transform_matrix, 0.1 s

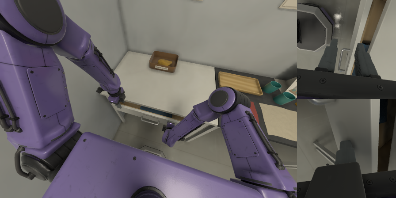R 387 -62 726, 64 0 -77, 77 0 64, 0. L 362 284 912, 0 0 -100, 100 0 0, 35. Base. Head 17 58. Camera 114 21 1473, 51 15 -85, 29 -96 0
right matrix: 0.001 0.765 0.644 0.387 1.000 -0.002 0.001 -0.062 0.002 0.644 -0.765 0.726; gripper: 0.000
left matrix: 0.003 1.000 -0.002 0.362 1.000 -0.003 0.002 0.284 0.002 -0.002 -1.000 0.912; gripper: 0.035
base: 0.000 0.000 0.000
head: 0.296 1.013

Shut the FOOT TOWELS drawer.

right matrix: 0.005 0.728 0.686 0.427 1.000 -0.002 -0.005 -0.064 -0.002 0.686 -0.728 0.728
left matrix: 0.003 1.000 -0.004 0.363 1.000 -0.003 0.003 0.284 0.002 -0.004 -1.000 0.911
head: 0.295 1.013
